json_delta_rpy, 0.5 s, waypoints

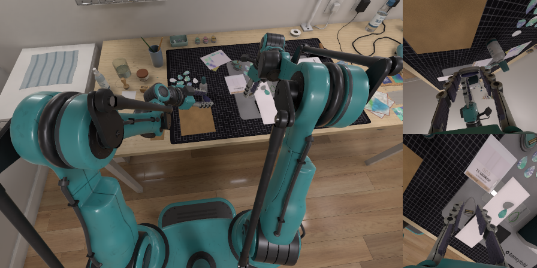R 606 -298 828, 8 5 -100, 48 -88 -1, 31. L 568 -89 855, 39 -68 -63, 91 39 15, 49. Camera 39 -9 1513, 48 -6 -88, -12 -99 0

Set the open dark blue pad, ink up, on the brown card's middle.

{"right": {"position": {"x": -11.5, "y": 8.2, "z": -49.1}, "rotation": {"roll": -3.1, "pitch": 4.5, "yaw": -0.2}, "grip": 0.19}, "left": {"position": {"x": -36.7, "y": 50.1, "z": -48.1}, "rotation": {"roll": -4.5, "pitch": 6.9, "yaw": 0.3}, "grip": 0.37}}
